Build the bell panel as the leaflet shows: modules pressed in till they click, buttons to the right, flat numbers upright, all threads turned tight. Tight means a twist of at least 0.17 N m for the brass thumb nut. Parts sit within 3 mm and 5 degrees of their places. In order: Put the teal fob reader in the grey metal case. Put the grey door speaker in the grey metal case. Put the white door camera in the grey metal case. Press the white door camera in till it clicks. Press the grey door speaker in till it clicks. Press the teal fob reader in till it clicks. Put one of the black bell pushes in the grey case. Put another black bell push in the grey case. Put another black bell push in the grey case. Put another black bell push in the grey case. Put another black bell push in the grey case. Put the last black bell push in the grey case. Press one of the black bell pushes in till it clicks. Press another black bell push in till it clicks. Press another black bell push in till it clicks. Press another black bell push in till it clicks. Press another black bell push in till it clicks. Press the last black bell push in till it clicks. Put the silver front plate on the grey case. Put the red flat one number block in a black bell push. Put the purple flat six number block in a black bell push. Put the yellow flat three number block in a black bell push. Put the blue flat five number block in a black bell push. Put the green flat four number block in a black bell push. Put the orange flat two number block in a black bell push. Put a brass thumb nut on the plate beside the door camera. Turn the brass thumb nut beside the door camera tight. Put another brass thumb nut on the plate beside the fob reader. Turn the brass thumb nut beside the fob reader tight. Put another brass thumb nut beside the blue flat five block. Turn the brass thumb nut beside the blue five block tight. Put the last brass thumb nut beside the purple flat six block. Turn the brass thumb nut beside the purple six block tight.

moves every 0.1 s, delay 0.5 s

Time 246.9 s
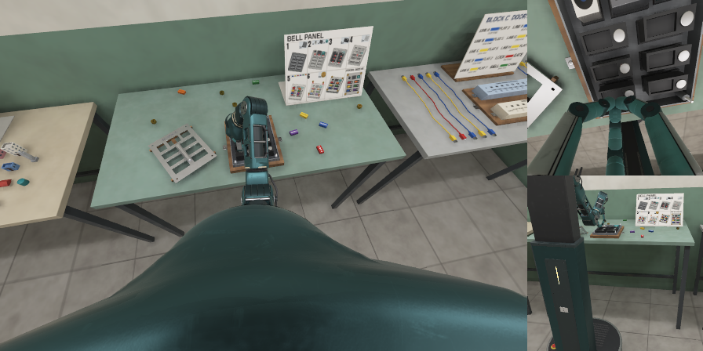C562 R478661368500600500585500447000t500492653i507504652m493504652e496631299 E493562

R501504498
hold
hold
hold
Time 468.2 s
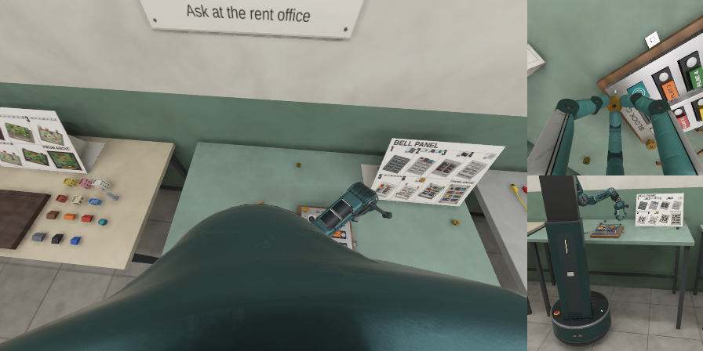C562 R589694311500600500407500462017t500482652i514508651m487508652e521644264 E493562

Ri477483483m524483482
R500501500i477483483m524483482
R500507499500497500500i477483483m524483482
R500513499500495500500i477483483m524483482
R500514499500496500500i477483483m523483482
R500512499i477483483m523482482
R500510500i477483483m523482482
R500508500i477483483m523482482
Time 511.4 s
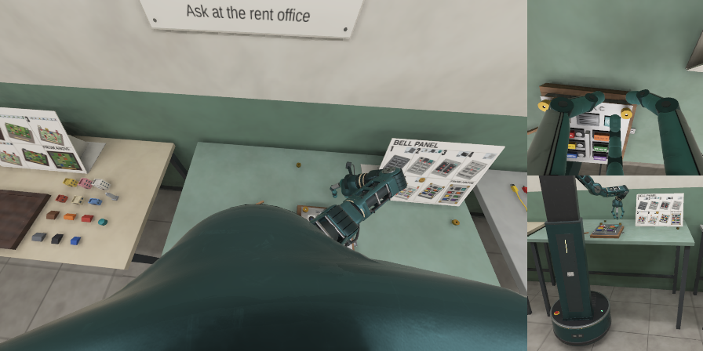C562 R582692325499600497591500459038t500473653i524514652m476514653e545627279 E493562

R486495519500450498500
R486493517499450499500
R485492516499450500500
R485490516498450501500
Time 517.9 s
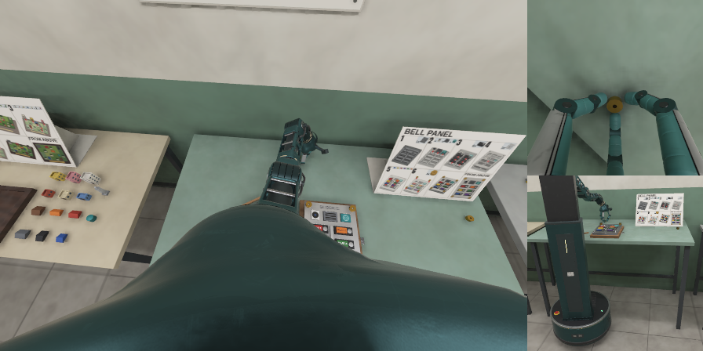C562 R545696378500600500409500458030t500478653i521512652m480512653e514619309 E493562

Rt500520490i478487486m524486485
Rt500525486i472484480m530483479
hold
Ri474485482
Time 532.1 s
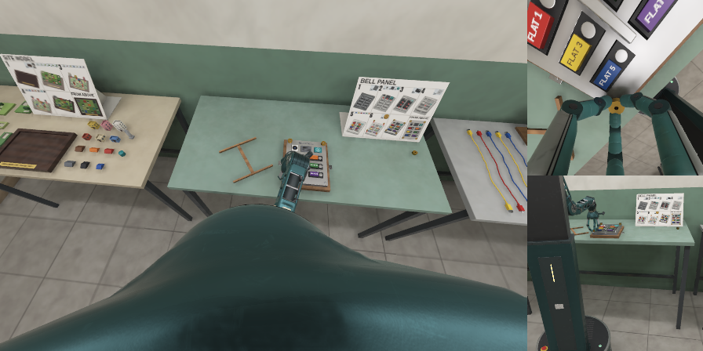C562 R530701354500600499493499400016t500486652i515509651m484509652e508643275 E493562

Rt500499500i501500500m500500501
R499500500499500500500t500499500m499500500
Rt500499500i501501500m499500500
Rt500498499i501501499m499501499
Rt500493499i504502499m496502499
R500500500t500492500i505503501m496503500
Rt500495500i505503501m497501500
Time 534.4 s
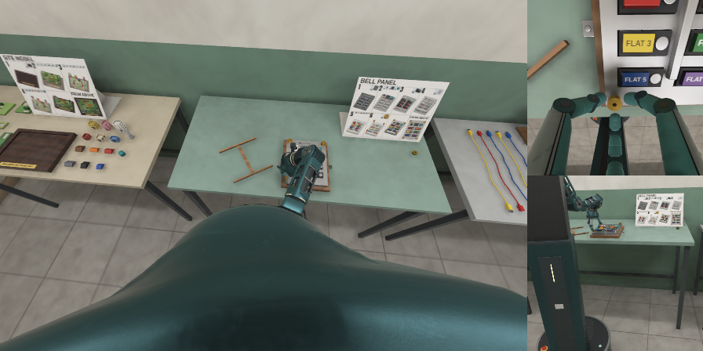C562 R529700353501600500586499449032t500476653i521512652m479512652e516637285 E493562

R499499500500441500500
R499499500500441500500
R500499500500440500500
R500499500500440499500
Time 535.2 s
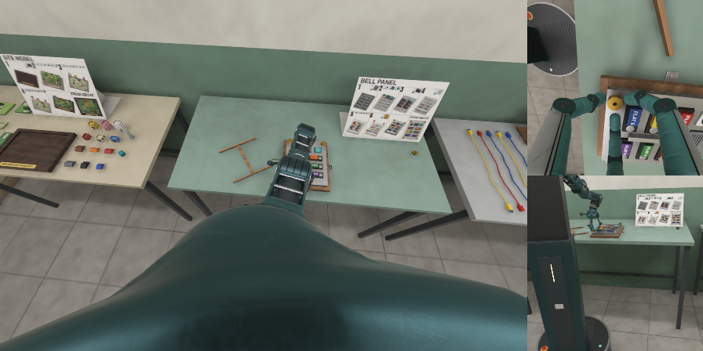C562 R529699353500600501540500592032t500476653i521512652m479512652e519614312 E493562

R500500500501441500500
R500500499501441500500
R500500499501441500500
R500501499500441499500
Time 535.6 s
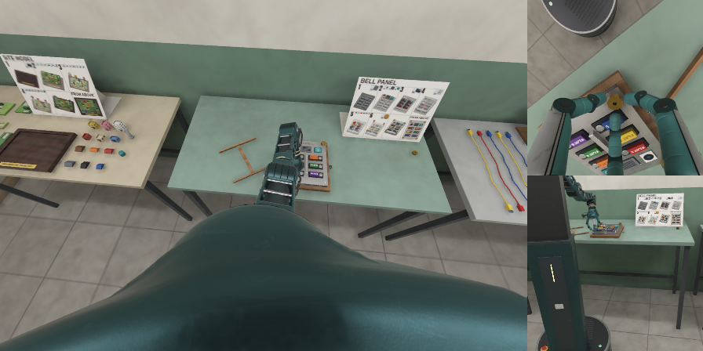C562 R530699354499600500457499590032t500476653i521512652m479512652e510622308 E493562

R500501499500441500500
R500501499501441500500
R500502500501442501500
R500504500501445501500
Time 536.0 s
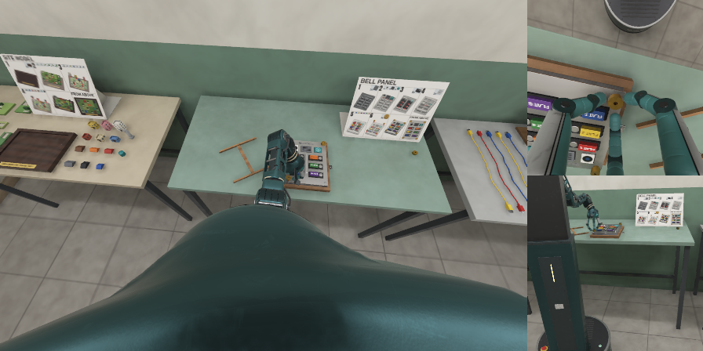C562 R529699354499600500404499528032t500476653i521512652m479512652e505634294 E493562

R500504501502462500500
R500502500502483500500
R500501500
hold
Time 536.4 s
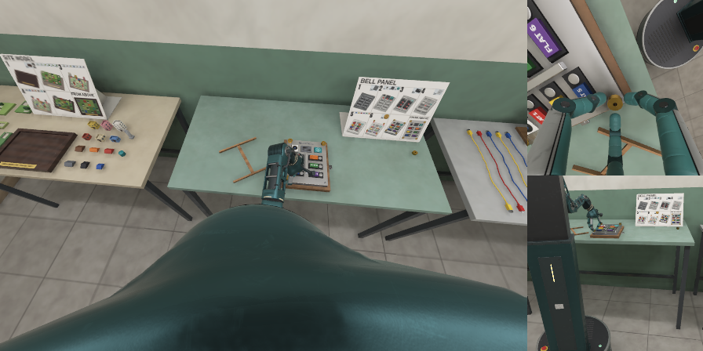C562 R529699353500600499416499447032t500476653i521512652m479512652e504642280 E493562

Rt500502500
Rt500505500i497498500m504498500
Rt500505500
Rt500506499i497498500m504498500
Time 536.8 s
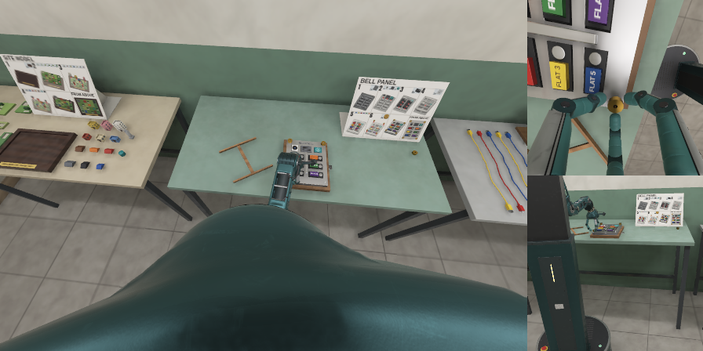C562 R529701354501600500456501410032t500476653i521512652m479512652e505644274 E493562

Rt500505500i497498500m504498500
R499500499499515500500t500501500i497498500m504498500
R499500499499536500500t500499500i496498500m499500500
R500501499500551500500t500508496i493496497m508496496
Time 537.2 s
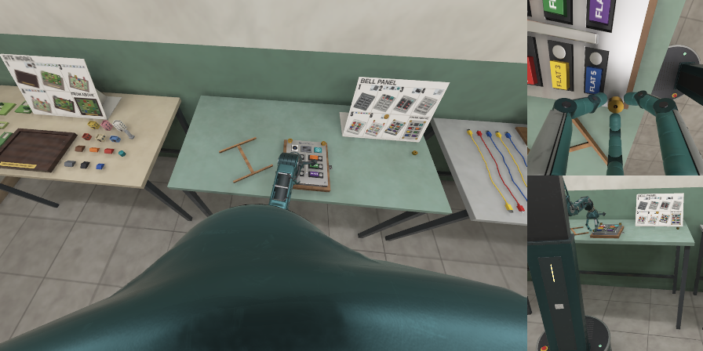C562 R530701354500600501456501410030t500478653i520512652m479512652e505644274 E493562

R500501500500557500500t500522489i480488487m522487486
R500500501500559500500t500532481i469482475m534480474
R499500500499559499500t500533478i466480471m536479470
R499499500499559499500t500532479i466480471m534480471
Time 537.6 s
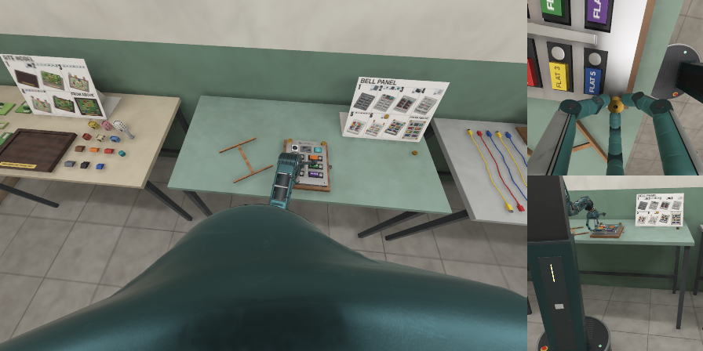C562 R529701354500600500449500414022t500482653i517510652m483510653e505644274 E493562

R499499500500559500500
R499499500500559500500i466479471m534480472
R499499500500559500500i466479471
R499499501500559501500
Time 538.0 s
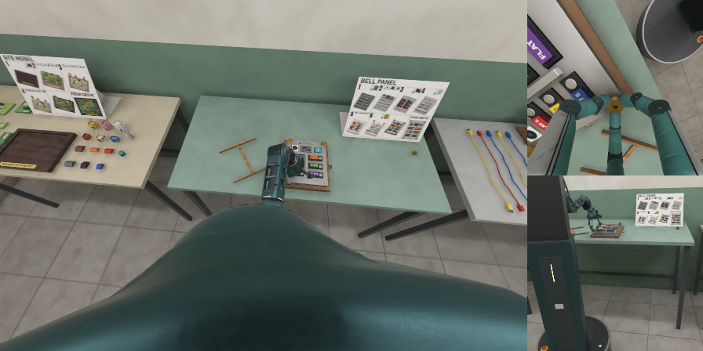C562 R529701353499600500404499474017t500484652i515509651m485509651e504640283 E493562

R499499501500559501500
R499499501500559501500
R499499501501559500500
R500499501501559500500
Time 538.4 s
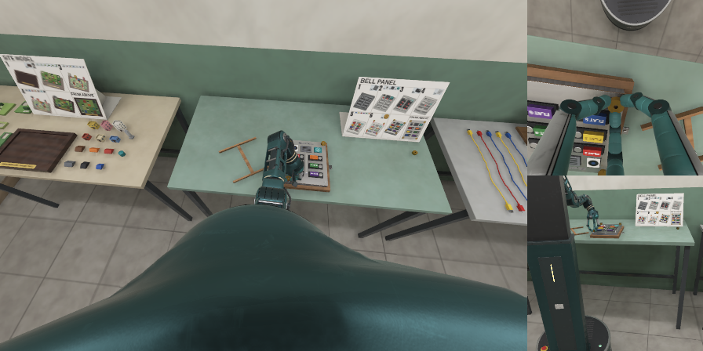C562 R529701353500600501416500555017t500484652i515509651m486508651e505630299 E493562

R500499501500560501500i466479470m533480472
R500499502500560501500i466479470m533480472
R500499502500559500500i466479470m533480472
R501499501501559500500i466479471m533480472
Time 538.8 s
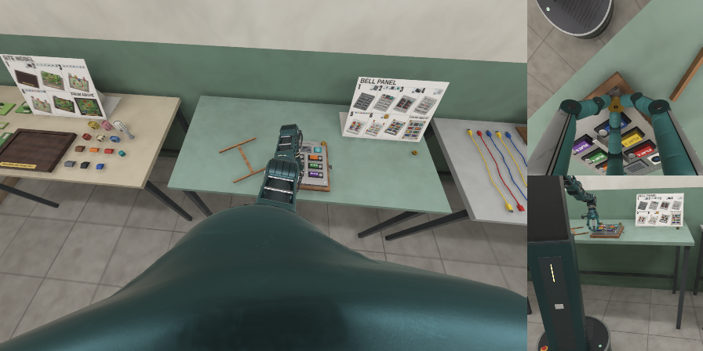C562 R529701353500600500485500599017t500484652i515509651m486508651e513616312 E493562

R501499501501559500500i466479471m533480472
R501499501501559500500i466479470m533479472
R501500501501559500500i466478470m533479472
R501499501501559499500i466478470m533479472
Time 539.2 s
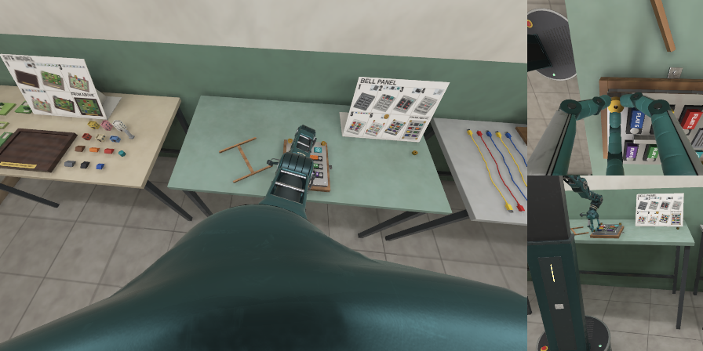C562 R529701353500600500565500576017t500484652i515509651m486508651e521615311 E493562

R501499500501559499500i466478470m533479472
R501500500501560499500i466478470m533479472
R501500500500560500500i466478470m533479472
R501500499500558500500i466478470m533479472
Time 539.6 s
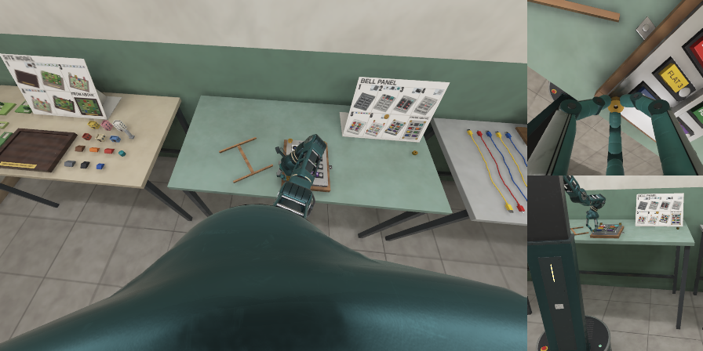C562 R529701353500600499600500502017t500484652i515509651m486508651e520630295 E493562

R501500499500556499500i466478470m533479472
R500500500501546499500i467478470m533479472
R500499500501526499500i467478470m533479472
Ri466478470m533479472
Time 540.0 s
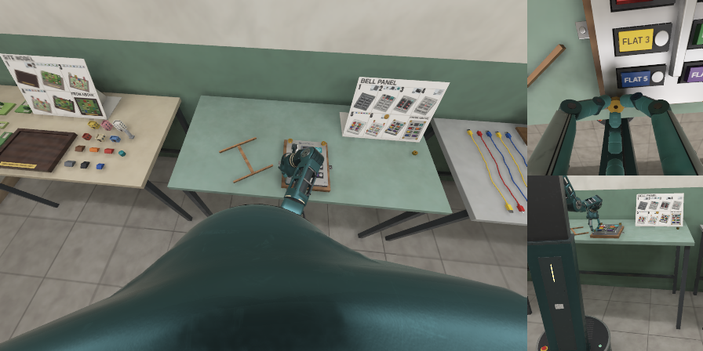C562 R529701353500600500567500426017t500484652i515509651m486508651e514640281 E493562

Rt500528483i470480476m529481478
Rt500523487i476482482m523484484
Rt500514493i484488490m515490491
Rt500503499i497498499m503498499
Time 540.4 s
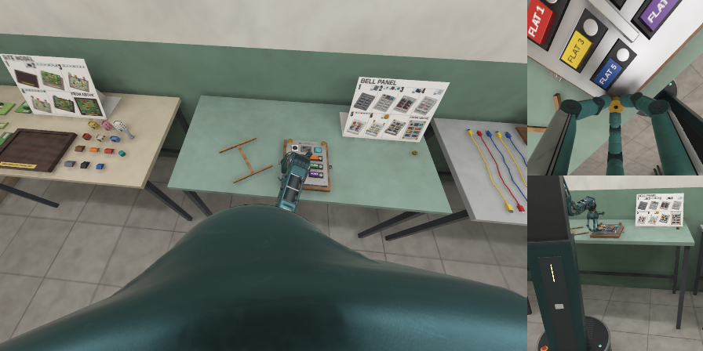C562 R530701353500600500497500400016t500484652i515509651m486508651e508644273 E493562

Rt500499500i501500500m500500499
R500499500m499500500
Rt500499499i501500499m499500499
Rt500499499i501501499m499501499
Rt500495500i504502500m496502500
Rt500495500i504503500m496503500
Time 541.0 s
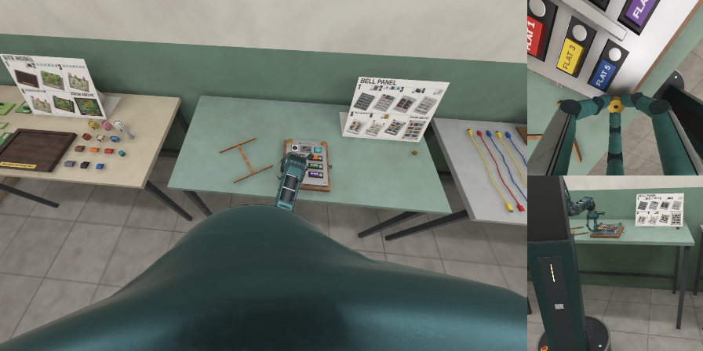C562 R529701354500600500489500401019t500483653i516509652m484509652e507644273 E493562

Ri503502501m497502501
Ri501500501
hold
R500498499
R500497499500492500500
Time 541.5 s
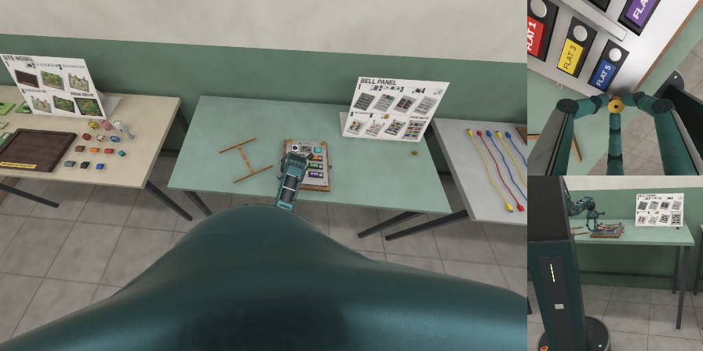C562 R529701354500600500489500401025t500480652i519511652m482510651e507644273 E493562

R500497500499473500500
R500498500499455500500
R501498501500445501500
R501499501500441501500
R501499501500440501500
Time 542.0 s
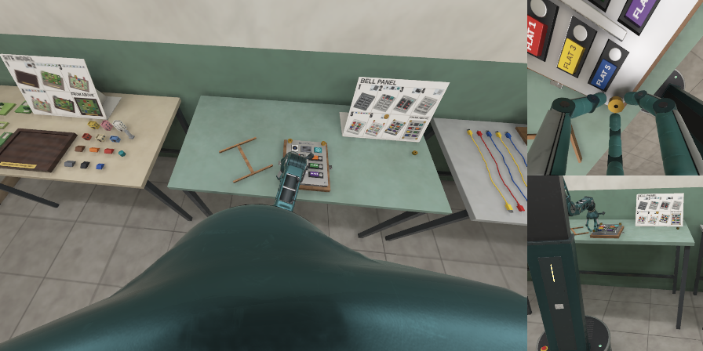C562 R529701354500600500490500401032t500476652i521512653m479512652e507644273 E493562

R500500501500441501500
R500500501500441501500
R500499500500441501500
R500499500500441500500
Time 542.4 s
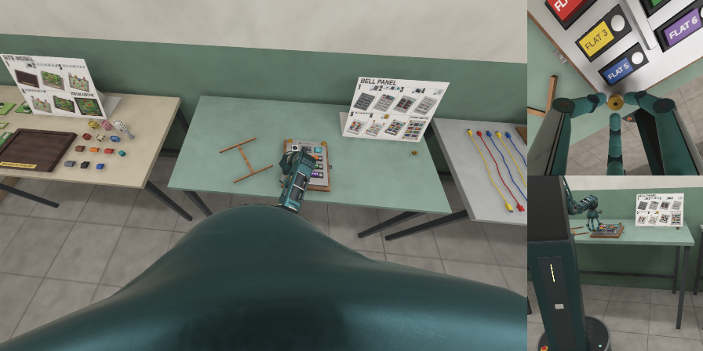C562 R529700353501600499542499409032t500476652i521512653m479512652e511642277 E493562

R500500500499441500500
R500500501499440500500
R499499501499441500500
R499499500500441500500
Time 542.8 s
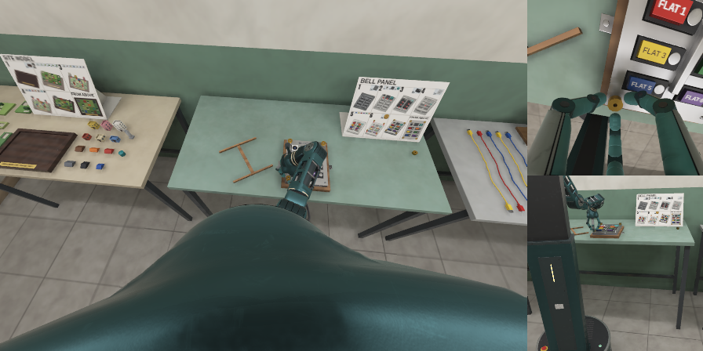C562 R529700354501600500596499472032t500476652i521512653m479512652e518634289 E493562

R499499500500441500500
R499499500500441500500
R499499500500441499500
R500500500500441499500
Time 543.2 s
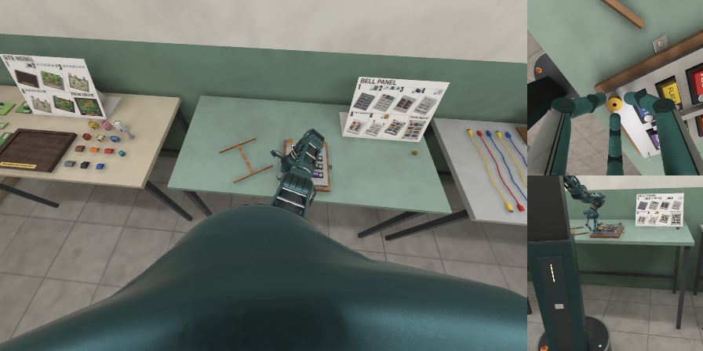C562 R530700354500600501584500554032t500476652i521512653m479512652e521622304 E493562

R500501500500441499500
R500501500500441499500
R499501500501441499500
R499500500501440500500
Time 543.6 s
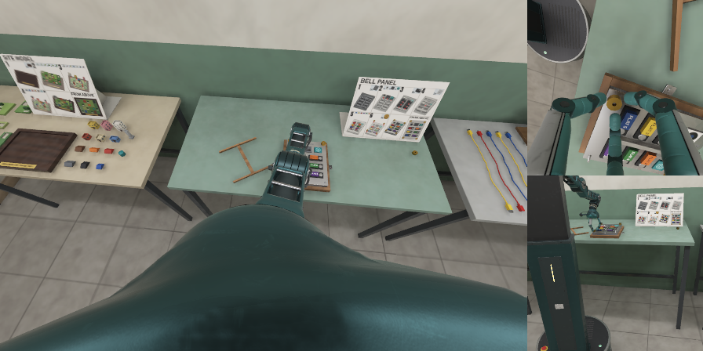C562 R529700354499600501516499599032t500476652i521512653m479512652e517613313 E493562

R500500499501440500500
R500500499501441499500
R500501499501441499500
R500501499501441500500
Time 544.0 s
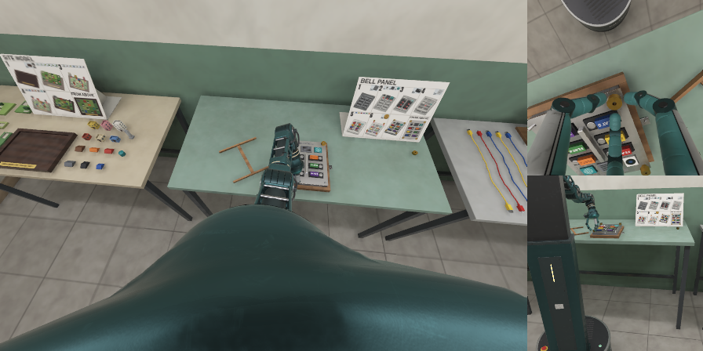C562 R530700354499600500437500577032t500476652i521512653m479512652e508625304 E493562

R500501499500441500500
R500503500501443500500
R500505501501447501500
R501503501501466501500
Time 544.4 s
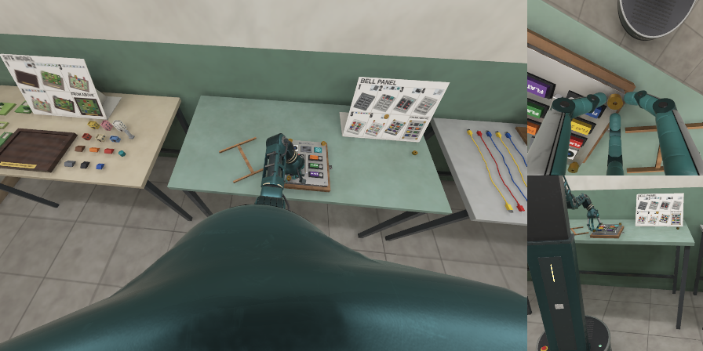C562 R529699354499600500400499503032t500476652i521512653m479512652e504637289 E493562

R501501500501486500500
hold
hold
Rt500499501
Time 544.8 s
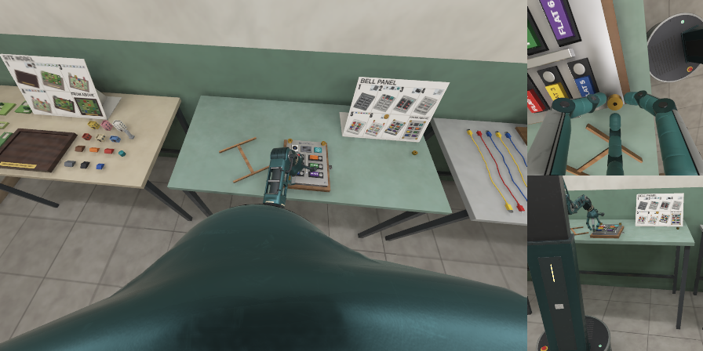C562 R529700353500600499431499428032t500476652i521512653m479512652e504643277 E493562

hold
hold
R499501499
Rt500499500
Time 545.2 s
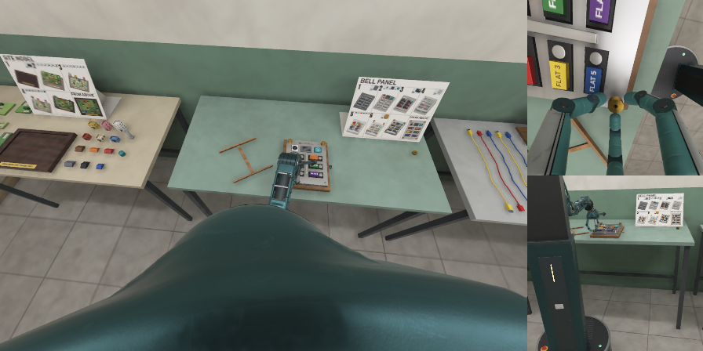C562 R529701354501600500456500410032t500476652i521512653m479512652e505644274 E493562

R500501500
hold
hold
R500500500t500505500i495497500m504498500
hold
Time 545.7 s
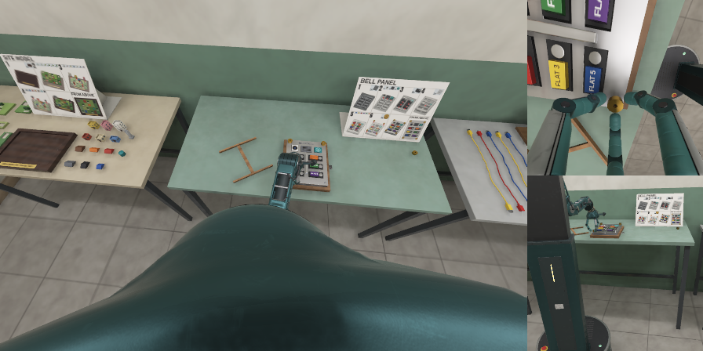C562 R529701353500600500456500410032t500476653i521512653m479512652e505644274 E493562

Rt500505500i495497500m504498500
R500500500500504500500t500505500i495497500m504498500
R499500500500521500500t500501500i499500499m504498500
R499501500500541500500m504498500
R499501500500553500500t500511495i486492493m511494494
R500500500500558500500t500524487i472484482m524486483
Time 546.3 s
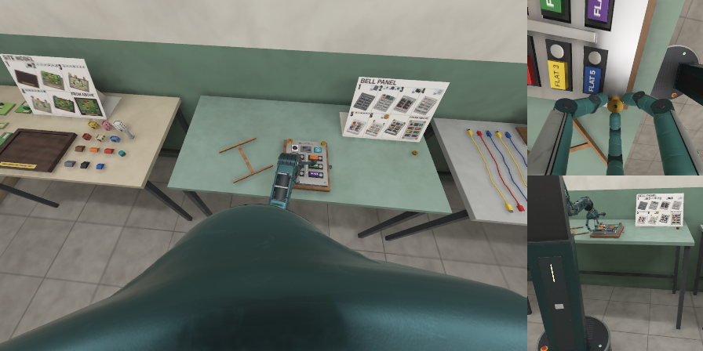C562 R529701353500600500456500410025t500480652i518510653m481511652e505644274 E493562

R500500500500559500500t500533479i463479470m535480470
R500499500499560500500t500534478i464479469m535480470
R500499500499559500500t500533479
R500499500499559499500i464479470
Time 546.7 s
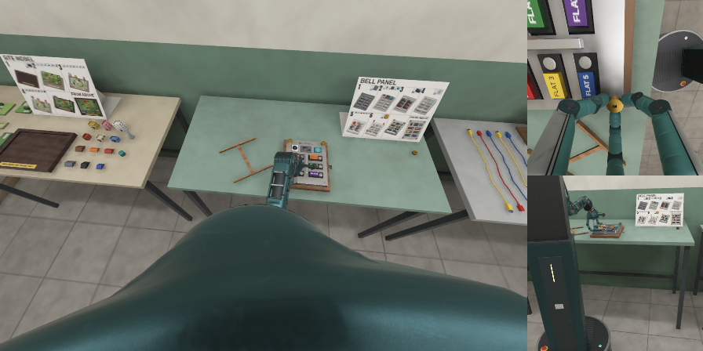C562 R529701353500600500432500426022t500480653i517510653m484509653e504643276 E493562

R500498500500559500500m534480471
R500498499500559500500
R500499499500559500500
R500499499499559500500
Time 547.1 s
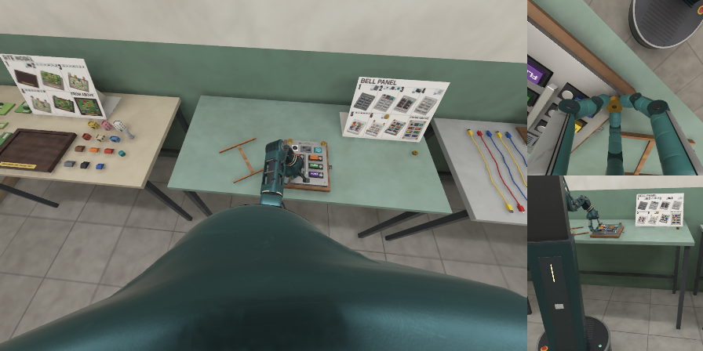C562 R529702353499600500400499501017t500482652i514508652m486508651e504638288 E493562

R500498499500559501500
R499498498501559501500
R499499499500559500500t500532479i465478470m534479471
R499499499499559501500i465478470m534479471
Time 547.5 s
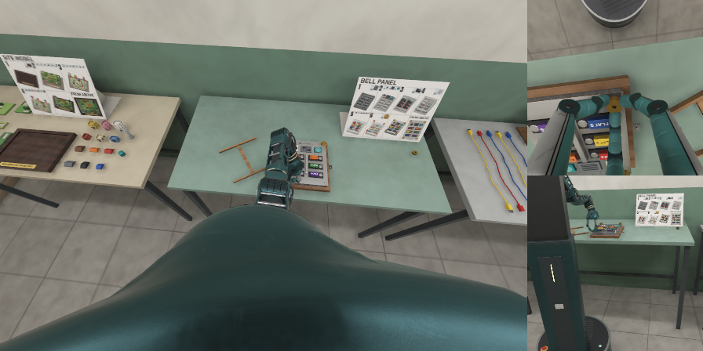C562 R529702353500600501435499576017t500482652i514508652m486508651e507626303 E493562

R499499499500560501500i465478470m534479471
R499499499500559500500i465478469m533479470
R499499499500559500500i465478470m533479471
R499499500501559500500t500532479i465478469m533479471
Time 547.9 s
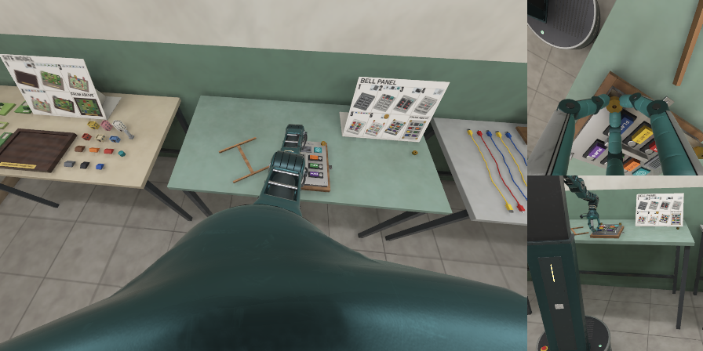C562 R529702353500600501513499599017t500482652i514508652m486508651e516613313 E493562

R499499500501559500500i465478469m533479470
R499499500501559500500i465478470m533478471
R499499500501559500500i465477470m533478471
R499499500501559500500i465477470m533478471
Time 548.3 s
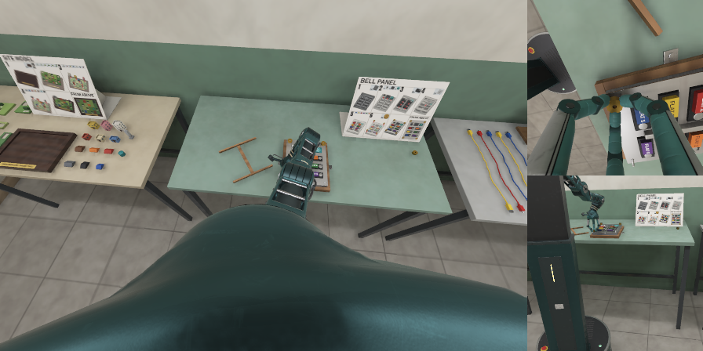C562 R529702353501600500583499555017t500482652i514508652m486508651e521620305 E493562

R499499501501559499500i465477470m533478471
R499499501500559499500i465477469m533478471
R499499501500558499500i465477469m533478471
R500499501501556499500i465477469m533478471
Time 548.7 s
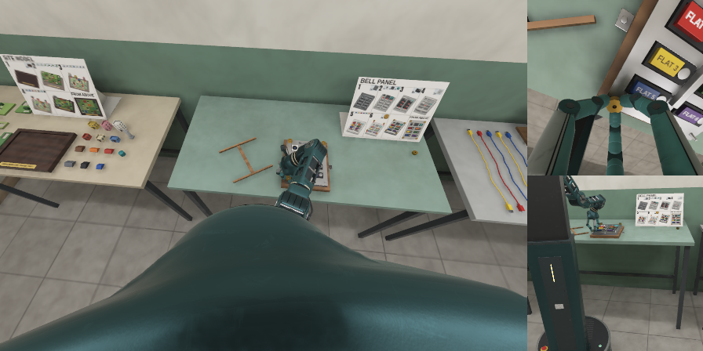C562 R529702353500600499597499475017t500482652i514508652m486508651e519634290 E493562

R500499501501541499500i465477469m533478471
R500499501501520499500t500532480i465477469m533478471
Rt500532479i465477469m533478471
Ri465476469m533478471
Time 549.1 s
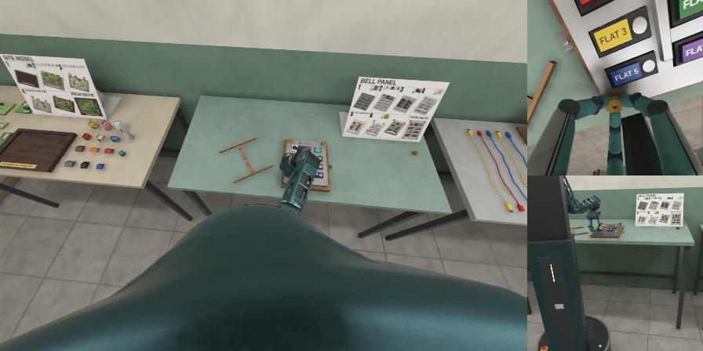C562 R529702353500600499545499411017t500482652i514508652m486508651e511642277 E493562

Rt500531481i466478471m532479473
Rt500516492i482488489m517488489
R500498501t500499500i499500500m501500500
R501497501i501500500m499500500
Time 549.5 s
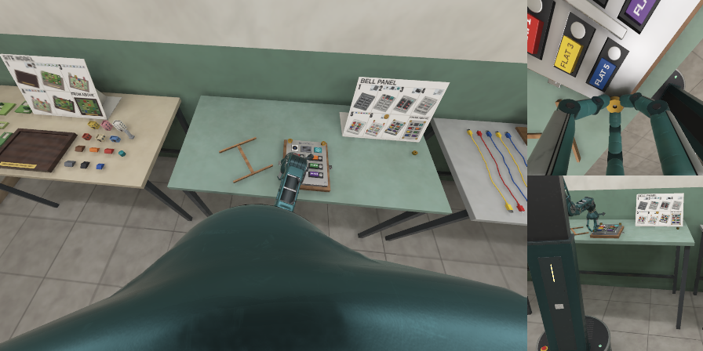C562 R529702353499600500489500401017t500483652i514508652m486508651e507644273 E493562

R501496501t500499500i501500500m499501500
R501496500499486500500t500498499i500500499m499501499
R501498499499465500500t500497500i501501499m498501499
R501499499500450500500t500496500i504502499m496502500
R501499500500444500500i505503500
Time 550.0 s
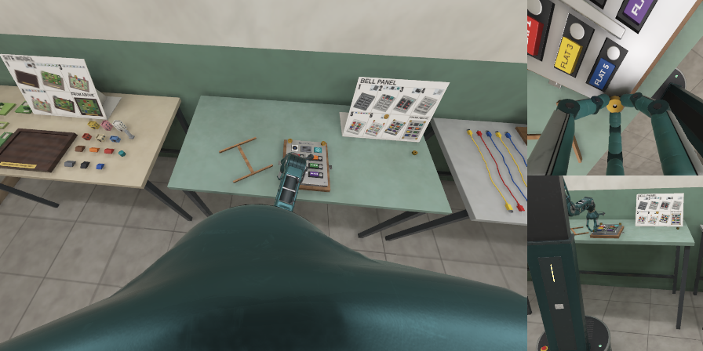C562 R529701353500600500489500401020t500481652i516509653m485509652e507644273 E493562

R501499501500441500500i503502500
R500500501500440501500m498501500
R500500500500440501500
R500500500500441501500
